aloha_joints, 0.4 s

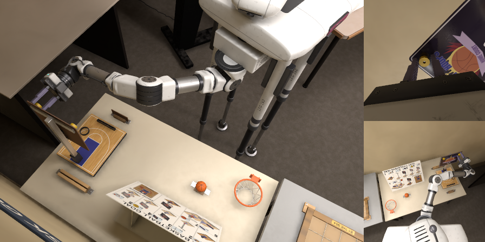R joints 11 109 112 75 155 96 17, 879 -377 365, 96 28 1, -14 51 -85, 33. Torso joints 659. Base. Camera 904 382 1220, -37 -35 -86, -72 70 2
[0.198, 1.895, 1.950, 1.316, 2.700, 1.681, 0.295, 0.30, 0.659, 0.000, 0.000, 0.000]

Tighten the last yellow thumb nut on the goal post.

[0.189, 1.890, 1.936, 1.325, 2.716, 1.680, -0.684, 0.30, 0.659, 0.000, 0.000, 0.000]
